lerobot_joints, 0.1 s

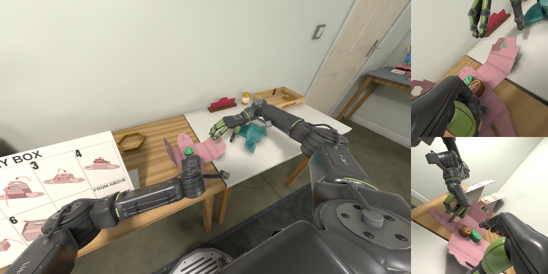R joints 61 56 -64 59 143 -86 -95, 497 -305 89, 2 50 -87, 3 87 50, 96, tips 15 -13 123, 21 101 126, 4 107 125, -13 107 121, -27 101 104. L joints 59 2 -90 101 9 -85 83, 431 -142 14, 23 -9 -97, -94 25 -25, 0, tips 21 -44 80, 17 -47 124, 6 -44 74, -10 -40 66, -22 -39 59. Torso joints 347. Base. Head -24 43. Camera 97 -36 544, 67 -30 -68, -41 -91 0
{"right_j1.pos": 61.4, "right_j2.pos": 55.9, "right_j3.pos": -63.5, "right_j4.pos": 58.8, "right_j5.pos": 142.7, "right_j6.pos": -85.7, "right_j7.pos": -95.0, "right_grip.pos": 100, "right_thumb_x.pos": 14.9, "right_thumb_y.pos": -12.6, "right_thumb_z.pos": 122.9, "right_index_x.pos": 20.7, "right_index_y.pos": 101.3, "right_index_z.pos": 125.6, "right_middle_x.pos": 4.3, "right_middle_y.pos": 106.6, "right_middle_z.pos": 124.8, "right_ring_x.pos": -12.6, "right_ring_y.pos": 106.6, "right_ring_z.pos": 121.5, "right_little_x.pos": -27.1, "right_little_y.pos": 101.3, "right_little_z.pos": 103.8, "left_j1.pos": 59.0, "left_j2.pos": 2.2, "left_j3.pos": -89.9, "left_j4.pos": 100.7, "left_j5.pos": 8.7, "left_j6.pos": -85.3, "left_j7.pos": 82.6, "left_grip.pos": 0, "left_thumb_x.pos": 21.0, "left_thumb_y.pos": -44.1, "left_thumb_z.pos": 80.2, "left_index_x.pos": 17.3, "left_index_y.pos": -47.0, "left_index_z.pos": 124.2, "left_middle_x.pos": 6.2, "left_middle_y.pos": -43.6, "left_middle_z.pos": 74.0, "left_ring_x.pos": -10.0, "left_ring_y.pos": -40.4, "left_ring_z.pos": 66.0, "left_little_x.pos": -22.0, "left_little_y.pos": -38.7, "left_little_z.pos": 59.4, "t1.pos": 346.6, "forward.pos": 0.0, "left.pos": 0.0, "turn_left.pos": 0.0, "pan.pos": -24.1, "tilt.pos": 43.0}

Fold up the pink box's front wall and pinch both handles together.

{"right_j1.pos": 61.1, "right_j2.pos": 55.6, "right_j3.pos": -63.5, "right_j4.pos": 58.3, "right_j5.pos": 142.7, "right_j6.pos": -85.8, "right_j7.pos": -95.4, "right_grip.pos": 100, "right_thumb_x.pos": 14.9, "right_thumb_y.pos": -12.6, "right_thumb_z.pos": 123.0, "right_index_x.pos": 20.9, "right_index_y.pos": 105.0, "right_index_z.pos": 124.0, "right_middle_x.pos": 4.3, "right_middle_y.pos": 106.6, "right_middle_z.pos": 124.7, "right_ring_x.pos": -12.5, "right_ring_y.pos": 106.7, "right_ring_z.pos": 121.3, "right_little_x.pos": -28.0, "right_little_y.pos": 104.0, "right_little_z.pos": 102.5, "left_j1.pos": 58.7, "left_j2.pos": 2.1, "left_j3.pos": -90.2, "left_j4.pos": 100.2, "left_j5.pos": 8.7, "left_j6.pos": -85.1, "left_j7.pos": 82.6, "left_grip.pos": 0, "left_thumb_x.pos": 20.9, "left_thumb_y.pos": -44.2, "left_thumb_z.pos": 80.2, "left_index_x.pos": 16.3, "left_index_y.pos": -52.4, "left_index_z.pos": 126.2, "left_middle_x.pos": 6.2, "left_middle_y.pos": -43.1, "left_middle_z.pos": 74.2, "left_ring_x.pos": -10.1, "left_ring_y.pos": -40.4, "left_ring_z.pos": 66.6, "left_little_x.pos": -22.0, "left_little_y.pos": -38.8, "left_little_z.pos": 59.4, "t1.pos": 346.5, "forward.pos": 0.0, "left.pos": 0.0, "turn_left.pos": 0.0, "pan.pos": -24.0, "tilt.pos": 43.0}
